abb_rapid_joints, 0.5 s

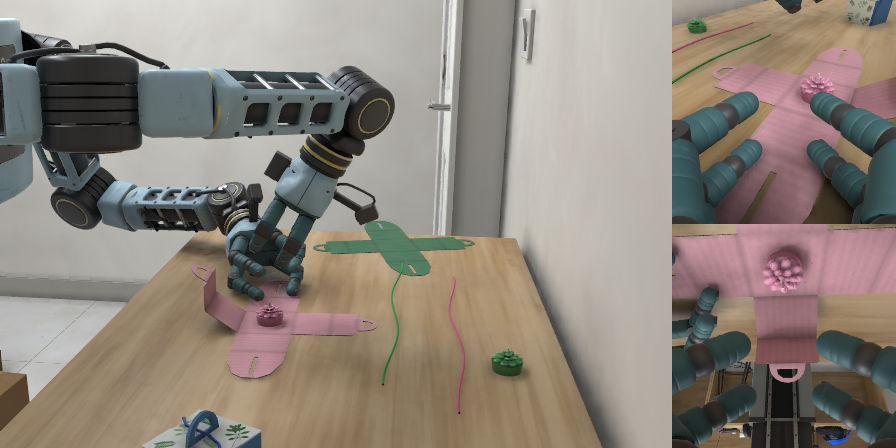R joints 91 -6 -97 40 -63 108 -44, 466 13 938, -49 -2 -87, 4 -100 0, 34, tips 19 -25 109, 19 25 110, -19 25 110, -19 -25 109. L joints -9 33 -10 114 -85 44 -156, 459 99 877, 48 -85 -21, -87 -50 1, 32, tips 19 24 131, 19 -24 131, -19 -23 131, -19 25 131. Torso joints 657. Base. Camera 657 -867 1237, -11 96 -27, 99 12 1
T_ROB_R: MoveAbsJ [91.0,-6.0,-96.6,39.6,-63.5,107.8,-44.5], vmax, fine, tool0;
T_ROB_R: g_MoveTo 34.0;
T_ROB_R: Set_thumb [18.7,-25.1,109.3];
T_ROB_R: Set_index [18.6,25.1,109.7];
T_ROB_R: Set_middle [-18.6,25.1,109.8];
T_ROB_R: Set_ring [-18.6,-25.0,109.3];
T_ROB_L: MoveAbsJ [-9.0,32.7,-9.5,114.5,-85.3,43.8,-156.0], vmax, fine, tool0;
T_ROB_L: g_MoveTo 31.7;
T_ROB_L: Set_thumb [18.6,24.1,130.7];
T_ROB_L: Set_index [18.6,-23.8,130.7];
T_ROB_L: Set_middle [-18.6,-23.3,130.8];
T_ROB_L: Set_ring [-18.6,24.5,130.8];
Set_torso [657.0];
Set_base [0.0,0.0,0.0];

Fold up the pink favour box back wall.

T_ROB_R: MoveAbsJ [89.3,-8.1,-102.8,35.8,-77.5,84.9,-49.4], vmax, fine, tool0;
T_ROB_R: g_MoveTo 33.6;
T_ROB_R: Set_thumb [18.7,-26.2,109.5];
T_ROB_R: Set_index [18.6,25.5,109.2];
T_ROB_R: Set_middle [-18.6,25.5,109.3];
T_ROB_R: Set_ring [-18.6,-25.8,109.4];
T_ROB_L: MoveAbsJ [-8.9,32.6,-9.7,114.2,-85.3,43.9,-156.0], vmax, fine, tool0;
T_ROB_L: g_MoveTo 31.9;
T_ROB_L: Set_thumb [18.6,24.2,130.5];
T_ROB_L: Set_index [18.6,-23.9,130.6];
T_ROB_L: Set_middle [-18.6,-22.9,131.2];
T_ROB_L: Set_ring [-18.6,22.5,130.8];
Set_base [-0.1,0.0,0.0];
